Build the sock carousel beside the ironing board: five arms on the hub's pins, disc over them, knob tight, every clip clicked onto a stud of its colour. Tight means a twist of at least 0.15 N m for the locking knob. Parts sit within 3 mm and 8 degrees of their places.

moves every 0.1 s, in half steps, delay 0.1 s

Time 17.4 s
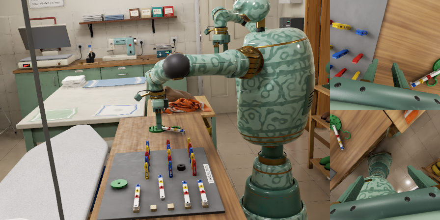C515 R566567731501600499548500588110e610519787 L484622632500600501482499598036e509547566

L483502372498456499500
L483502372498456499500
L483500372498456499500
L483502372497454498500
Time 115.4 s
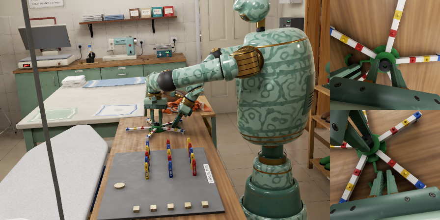C515 R499645709446584501501500600010e565566762 L480638703500600501404500526029e497570633

L503506499498530499500
L503506499498564499500
L503506499498590499500
L503506499498608499500
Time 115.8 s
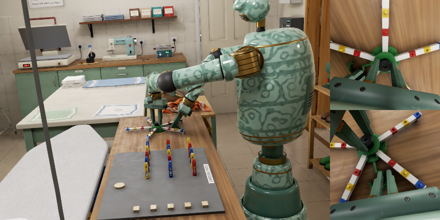C515 R499645709446584501501500600010e565566762 L480638703499600501423499563029e498572633

L504506498497616498500e503512502
L504506498497618498500
L504504498497618498500
L504504498498616499500
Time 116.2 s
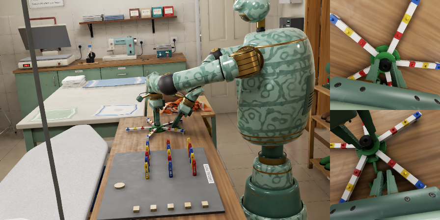C515 R499645709446584500501500600010e565566762 L480638703500600500498500600029e498575633

L504504498498602499500
L502504497498578499500
L501504498498544499500
L501504498498518499500
